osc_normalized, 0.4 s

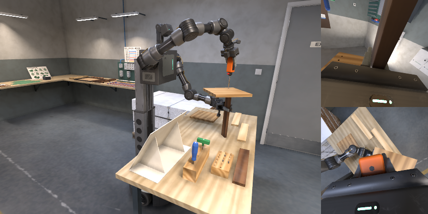R 627 5 547, 20 39 -90, 89 -45 0, 42. L 659 -52 230, 56 -83 4, 83 56 -1, 17. Base. Camera 791 -1372 636, -45 84 -30, 88 47 1

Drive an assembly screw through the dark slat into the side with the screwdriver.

[0.000, 0.000, -0.013, 0.000, 0.000, 0.000, 0.42, 0.000, 0.000, 0.000, 0.000, 0.000, 0.000, 0.99, 0.000, 0.000, 0.000]
